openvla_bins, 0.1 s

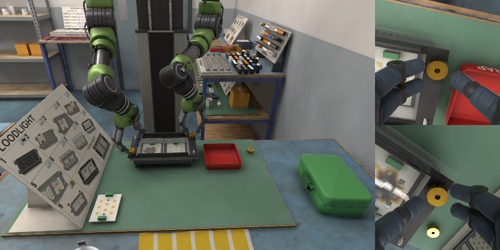R -200 71 844, -1 87 50, -74 33 -59, 27, tips 0 -23 146, 12 21 146, -12 21 146. L 20 19 939, -1 86 50, 99 -6 14, 26, tips 0 22 146, 12 -21 146, -12 -21 146. Base. Camera 1347, 1 -87 -50

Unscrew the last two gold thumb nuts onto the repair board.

128 128 128 127 165 150 54 128 128 128 128 128 128 128 128 128 128 128 128 127 165 149 53 128 128 128 128 128 128 128 128 128 128 128 128
